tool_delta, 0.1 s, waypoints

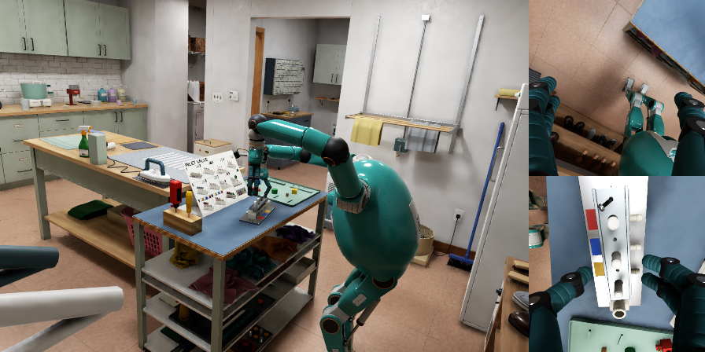R 17 653 1791, 0 100 0, -94 0 34, 55, tips 0 -36 145, 12 35 146, -12 36 147. L -8 441 1303, 0 100 1, 3 -1 100, 126, tips 0 75 145, 12 -74 147, -12 -74 147. Base. Camera 1597, 2 29 96, 100 -7 0

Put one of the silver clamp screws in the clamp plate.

R501499515500500500501t500500500i500500500m500500499 L500500500500500501500 B500500500
